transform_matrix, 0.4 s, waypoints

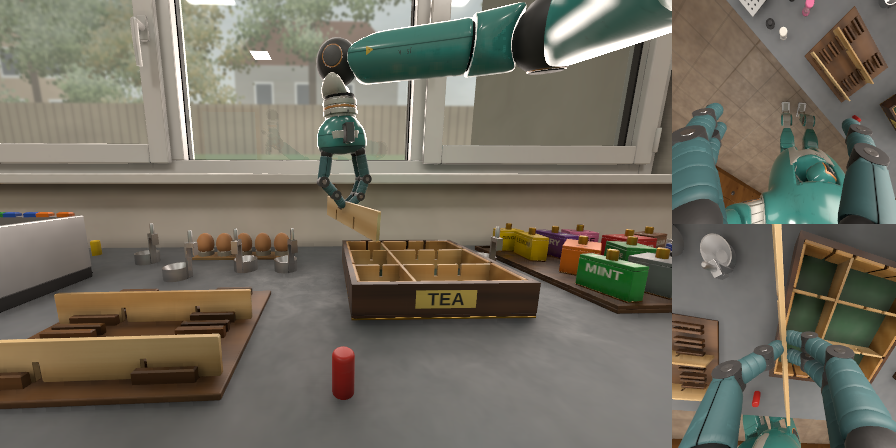R 482 -420 169, -1 -8 -100, -48 -87 8, 0, tips 0 -8 145, 12 8 146, -12 8 147. L 486 145 416, 0 0 -100, 0 -100 0, 126, tips 0 75 145, 12 -74 147, -12 -74 147. Base. Head -46 9. Camera 165 -67 202, 69 -71 -16, -72 -70 0
right matrix: 0.877 -0.481 -0.009 0.482 -0.480 -0.873 -0.084 -0.420 0.032 0.078 -0.996 0.169; gripper: 0.000; thumb: 0.000 -0.008 0.145; index: 0.012 0.008 0.146; middle: -0.012 0.008 0.147
left matrix: 1.000 0.001 -0.002 0.486 0.001 -1.000 0.000 0.145 -0.002 0.000 -1.000 0.416; gripper: 0.126; thumb: 0.000 0.075 0.145; index: 0.012 -0.074 0.147; middle: -0.012 -0.074 0.147
base: 0.000 0.000 0.000
head: -0.801 0.161

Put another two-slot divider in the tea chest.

right matrix: 0.730 -0.683 -0.030 0.454 -0.683 -0.725 -0.088 -0.468 0.038 0.085 -0.996 0.153; thumb: 0.000 0.021 0.125; index: 0.012 -0.017 0.133; middle: -0.012 -0.018 0.132
